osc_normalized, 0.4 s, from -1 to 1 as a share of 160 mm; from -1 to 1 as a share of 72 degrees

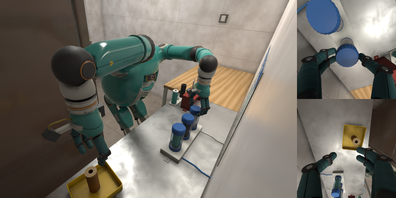R 424 -644 234, 1 0 -100, -100 3 -1, 49, tips 0 -33 145, 12 32 146, -12 33 146. L 530 -134 147, 0 0 -100, -85 53 0, 53, tips 0 37 145, 12 -33 147, -12 -32 147. Base. Camera 678 -773 565, -48 70 -52, 80 59 5

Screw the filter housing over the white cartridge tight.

[0.000, 0.000, 0.000, 0.000, 0.000, 0.000, 0.21, 0.000, 0.000, 0.000, 0.000, 0.000, 0.000, 0.000, 0.000, 0.000, -0.002, -0.001, 0.158, 0.000, 0.000, 0.000, -0.14, 0.000, 0.047, 0.001, 0.000, -0.047, 0.000, 0.000, -0.062, 0.000, 0.000, 0.000, 0.000]
